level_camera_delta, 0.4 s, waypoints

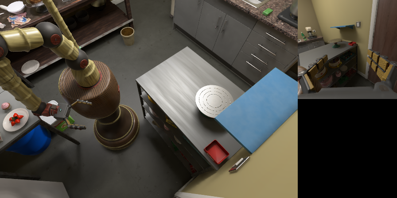R -394 873 374, 98 16 -10, -11 6 -99, 132. Base. Camera 1146, -5 88 47, 100 6 0

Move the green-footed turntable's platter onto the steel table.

R500500501500500500500 B526394599
